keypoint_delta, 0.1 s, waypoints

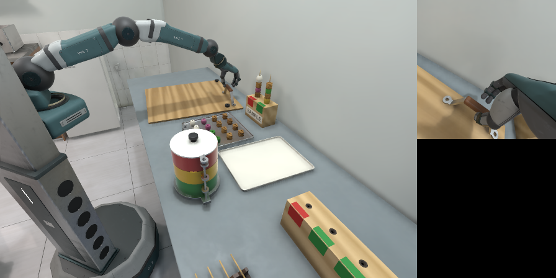R 98 438 1102, -4 99 16, 97 0 25, 31, tips 15 24 124, 24 70 125, 6 70 125. Base. Camera 1382, -1 58 81, 100 2 0

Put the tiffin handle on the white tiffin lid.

R500516500505499501496499499t500500500i500499500m500500500 B500500500
